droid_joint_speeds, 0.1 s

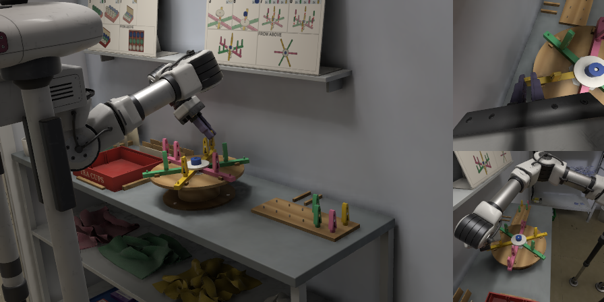R joints 14 107 -103 92 -101 105 134, 783 158 144, 31 -55 -78, -87 -49 -1, 11. Torso joints 609. Base. Camera -351 -1126 642, 65 70 -31, 71 -70 -7

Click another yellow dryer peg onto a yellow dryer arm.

[-0.01, -0.02, -0.02, 0.00, -0.02, -0.02, 0.02, 1.00, -0.001, 0.000, 0.000, 0.00]
